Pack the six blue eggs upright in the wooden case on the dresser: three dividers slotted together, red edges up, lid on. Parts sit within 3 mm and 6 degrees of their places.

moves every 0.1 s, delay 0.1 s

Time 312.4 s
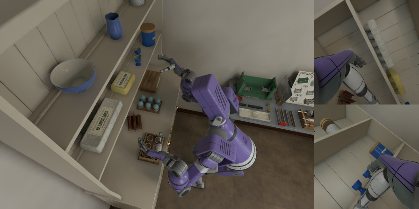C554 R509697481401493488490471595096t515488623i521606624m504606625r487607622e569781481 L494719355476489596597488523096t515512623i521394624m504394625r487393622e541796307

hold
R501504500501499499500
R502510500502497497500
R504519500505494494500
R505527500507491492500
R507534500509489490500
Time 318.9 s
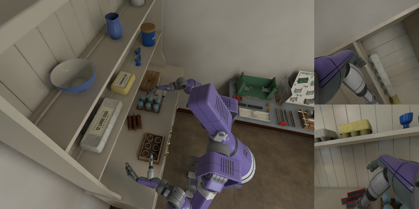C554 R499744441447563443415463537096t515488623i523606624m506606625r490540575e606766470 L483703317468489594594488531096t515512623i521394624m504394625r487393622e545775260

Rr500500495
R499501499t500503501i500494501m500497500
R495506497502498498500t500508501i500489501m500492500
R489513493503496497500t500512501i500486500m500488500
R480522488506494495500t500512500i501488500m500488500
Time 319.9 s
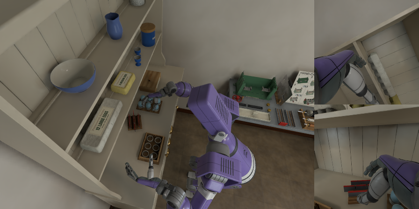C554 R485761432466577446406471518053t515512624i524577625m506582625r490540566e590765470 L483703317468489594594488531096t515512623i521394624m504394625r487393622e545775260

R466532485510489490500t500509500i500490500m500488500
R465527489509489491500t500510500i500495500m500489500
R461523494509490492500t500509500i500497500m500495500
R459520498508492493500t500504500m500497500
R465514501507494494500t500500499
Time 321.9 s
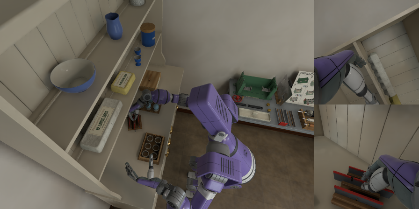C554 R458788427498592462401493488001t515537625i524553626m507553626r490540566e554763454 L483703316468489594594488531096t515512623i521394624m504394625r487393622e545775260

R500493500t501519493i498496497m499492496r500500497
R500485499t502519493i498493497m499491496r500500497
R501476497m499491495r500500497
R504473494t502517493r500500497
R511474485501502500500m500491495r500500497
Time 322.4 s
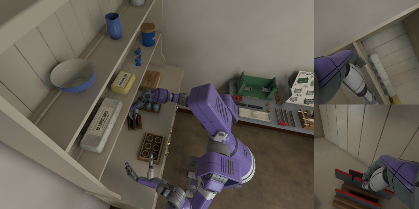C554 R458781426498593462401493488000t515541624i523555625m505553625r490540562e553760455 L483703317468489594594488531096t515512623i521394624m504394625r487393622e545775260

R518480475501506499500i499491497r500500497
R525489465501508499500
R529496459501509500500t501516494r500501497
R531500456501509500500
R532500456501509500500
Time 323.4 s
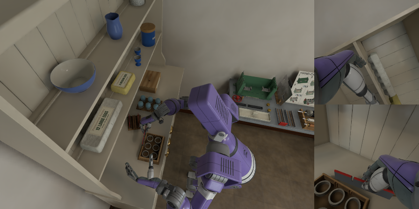C554 R485775389489594469401493515000t515540624i524554625m507553625r490542556e556771449 L483703317468489594594488531096t515512623i521394624m504394625r487393622e545775260

R525507464501508500500
R518509474501506500500
R512509482501503499500
R505506492
R501503498
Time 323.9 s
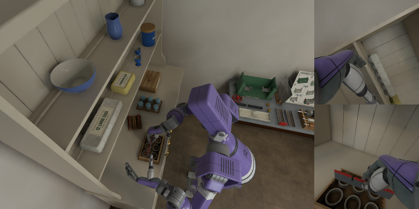C554 R494778375486595471403493525000t515540624i524554625m507553625r490542556e553776440 L483703316468489594594488531096t515512623i521394624m504394625r487393622e545775260

hold
R500500500500500500500
hold
hold
R500502499500499501500
R500504499500499503500
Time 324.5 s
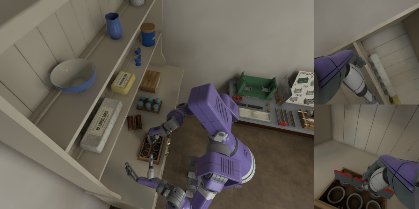C554 R494779375486595471403493525000t515540624i524554625m507553625r490542556e554776440 L483703317468489594594488531096t515512623i521394624m504394625r487393622e545775260

R501505499501499504500
R501505500501498504500
R501506500
R500506500
R500506500
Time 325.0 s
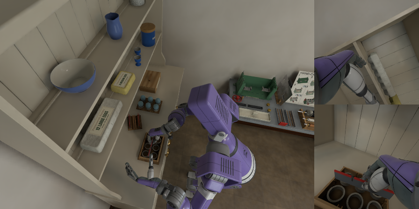C554 R495782375482594472403488523000t515540624i524554625m507553625r490542556e557778441 L483703317468489594594488531096t515512623i521394624m504394625r487393622e545775260

R500506500
R500505499
R500503499
R499501498
R499501498
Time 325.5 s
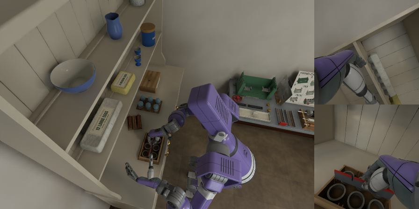C554 R494784374482594472403488523000t515540624i524554625m507553625r490542556e558778441 L483703317468489594594488531096t515512623i521394624m504394625r487393622e545775260

R500502499498500500500
R500503500497500501500e505501505
R500504501496500501500
R500505501497500501500
R501506501497500500500
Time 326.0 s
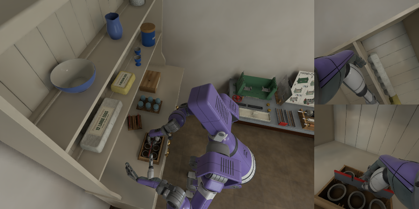C554 R494785374481593468403488523000t515540624i524554625m507553625r490542556e560779443 L483703317468489594594488531096t515512623i521394624m504394625r487393622e545775260

R501506501497500500500
R500507501
R500508500
R500509500
R500508500
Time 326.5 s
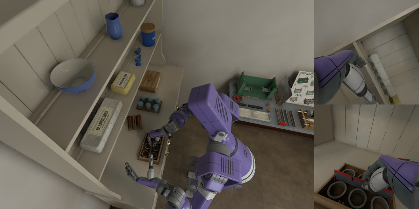C554 R495789375481592465404489524000t515540624i524554625m507553625r490542556e563781444 L483703316468489594594488531096t515512623i521394624m504394625r487393622e545775260

R500507500
R500505500
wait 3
Rt500508497i499496498m499496498
Rt499500500i500499500m500499500
Rt500499500i500501500m500501500
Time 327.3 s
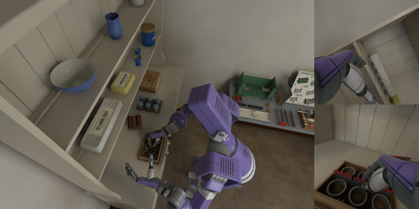C554 R495791375481592465404489524001t515539625i524555626m507554626r490542556e565782444 L483703317468489594594488531096t515512623i521394624m504394625r487393622e545775260

Rt500499500i500502500m500502500
Rt500499500i500502500m500502500
Rt500498500i500503500m500503500
Rt500494500i500506500m500506500r500499504
Rt500495500i500505500r500499505
Rr500498506
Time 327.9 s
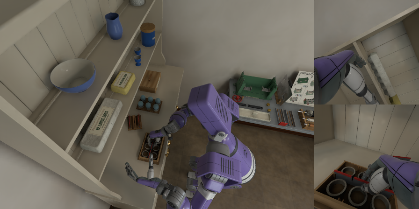C554 R495791375481592465403489524012t515534625i524561625m507560626r490541560e565782444 L483703317468489594594488531096t515512623i521394624m504394625r487393622e545775260

Rr500499505
Ri499500500r500500504
hold
hold
R500492500t500498500i500502500m500502500r500500501
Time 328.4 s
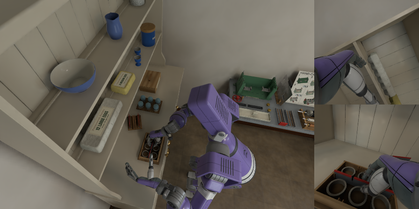C554 R495791375481592465403489524014t515533625i523562625m506561626r490541565e565782444 L483703317468489594594488531096t515512623i521394624m504394625r487393622e545775260

R499484501
R495477508500499500500
R491478518500497500500t500499500
R484484532500494499500e502479526
R478491544500492499500e509476533
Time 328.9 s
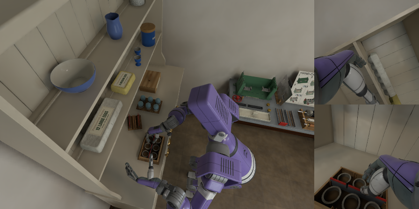C554 R491782382483592465403489520018t515531625i524563625m507563626r490540566e562776449 L483703316468489594594488531096t515512623i521394624m504394625r487393622e545775260

R475495550500491499500e513476533
R474495551500490499500
R474494550500491499500
R474495550500491499500
R475496549500491499500
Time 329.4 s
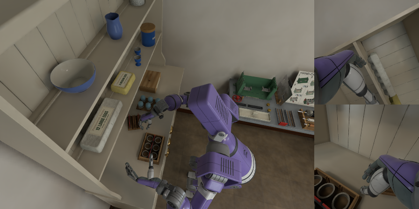C554 R478779407491592463400492503018t515530625i524564625m507563626r490540566e566764462 L483703316468489594594488531096t515512623i521394624m504394625r487393622e545775260

R475496551500491499500
R476498548500491499500
R478502542500492499500
R484507530500494500500
R490509519501496500500
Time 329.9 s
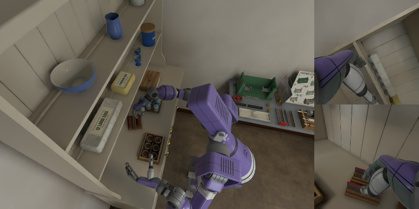C554 R467779429498592461401493489018t515530625i524564625m507563626r490540566e562758463 L483703317468489594594488531096t515512623i521394624m504394625r487393622e545775260

R496507510
hold
hold
hold
R500508500t500506500i500495500m500494500
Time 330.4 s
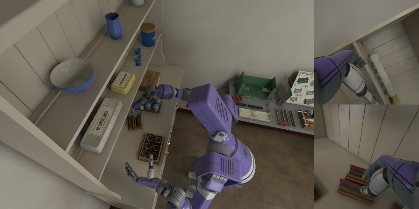C554 R466781431499593462401493487018t515530625i524564625m507563626r490540566e562758463 L483703317468489594594488531096t515512623i521394624m504394625r487393622e545775260

R500516500
R500519500t500506500i500494500m500494500
R500516500t500505500i500494500m500494500
R500510500t500505500i500494500m500494500
Rt500505500i500494500
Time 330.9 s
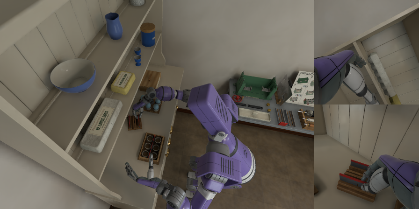C554 R466788431499593462401494487001t515538625i524555626m507554626r490540566e563761462 L483703317468489594594488531096t515512623i521394624m504394625r487393622e545775260

Rt500504498i499498499m499497498
Rt501511495i499496497m499495496r500500498
R500499500t502517493i498493496m499492495r500500497
R500491500r500500497
R500483499m499491496r500500497
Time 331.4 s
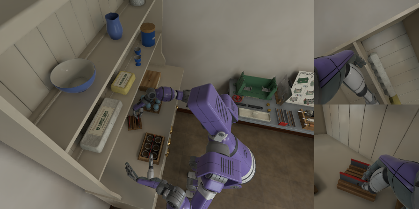C554 R466787431499593462401494487000t515540624i524553625m506553625r490541563e563761462 L483703317468489594594488531096t515512623i521394624m504394625r487393622e545776260

R502480493500497500500r500500497
R505481486500493500500r500500497
R507485475501488501500t501516494m500492496r500501497
R510490466501483501500
R511493462501481501500r500501497
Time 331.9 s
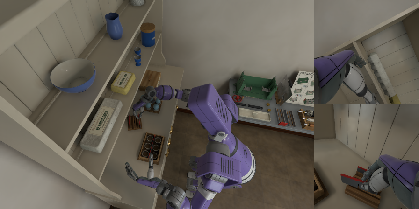C554 R469779422504593464404493472000t516540624i524554625m506552625r490541559e560759461 L483703317468489594594488531096t515512623i521394624m504394625r487393622e545775260

R512493461501480501500
R512494462501481501500
R512494461501481501500t500516494r500501499
R512493460501480501500
R511493460501480501500
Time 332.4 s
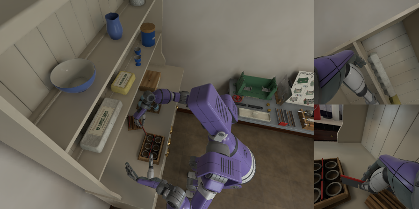C554 R476776403513594469420492441000t516540624i524554625m506552625r490543556e553759456 L483703317468489594594488531096t515512623i521394624m504394625r487393622e545775260

R511493461501481501500e483495486
R512493461501481501500
R511494464501481501500
R511495465501480501500
R509498469501481501500
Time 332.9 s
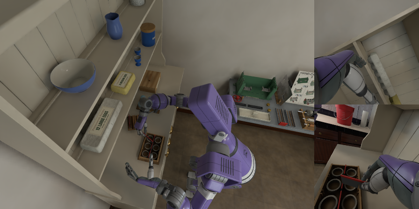C554 R482773384521595477444492417000t516540624i524554625m506552625r490543556e544757447 L483703317468489594594488531096t515512623i521394624m504394625r487393622e545775260

R509502470501482501500
R510509468501483500500
R511513466501484500500
R509513472501488501500
R506511483501492501500
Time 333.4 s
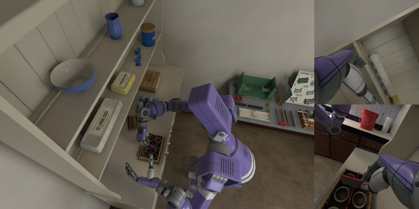C554 R487777368525596486471493405000t516540624i524554625m506552625r490543556e537758436 L483703316468489594594488531096t515512623i521394624m504394625r487393622e545775260

R502506493500496501500
hold
hold
hold
R500500500499499498500t499516494m500493496
R499500500497498495500
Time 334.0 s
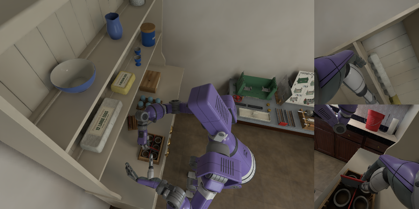C554 R488778366525596486474493404000t516540624i524554625m506552625r490543556e537758435 L483703316468489594594488531096t515512623i521394624m504394625r487393622e545775260

R498500500495497493500
R497500500495496492500
R498500500496497492500
R499500500496498494500
R499500500
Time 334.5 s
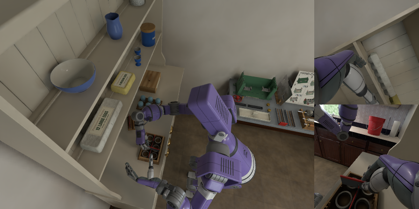C554 R487778366538590480478488403000t515540624i524554625m507553625r490543556e534758430 L483703316468489594594488531096t515512623i521394624m504394625r487393622e545775260

hold
hold
hold
R500503501501501498500
R499507501502501497500
R499509500
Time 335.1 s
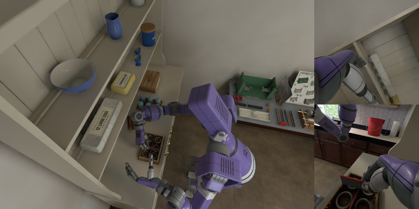C554 R487779366540589480478489403000t515540624i524554625m507553625r490543556e534758430 L483703317468489594594488531096t515512623i521394624m504394625r487393622e545775260

R500508500
R500507500500501500500
R500505500
R501504500
R501503500
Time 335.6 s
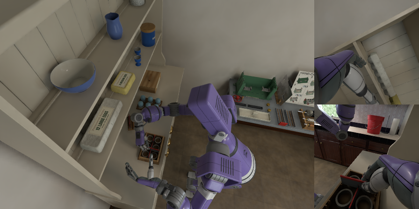C554 R487783366541589481477490403000t515540624i524554625m507553625r490543556e535759429 L483703317468489594594488531096t515512623i521394624m504394625r487393622e545775260

R502502500
R502501499
R501503500499500498500
R499504500499500495500
R498505500499500494500
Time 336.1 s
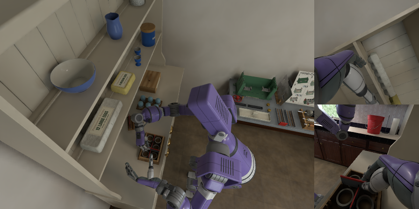C554 R487784366544588480476490403000t515540624i523554625m507553625r490543556e535760429 L483703317468489594594488531096t515512623i521394624m504394625r487393622e545775260

R498505500499499495500
R498507501499500496500
R498507500499500497500
R499508500499500498500
R499508500
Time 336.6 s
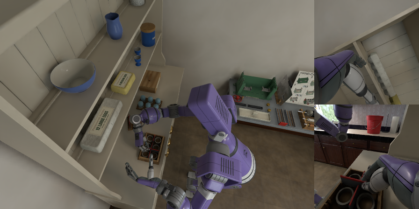C554 R487787366550584478476489404000t515540624i524554625m507553625r490543556e534759425 L483703317468489594594488531096t515512623i521394624m504394625r487393622e545775260

R500508501
R500507500
R500506500
R499505500
hold
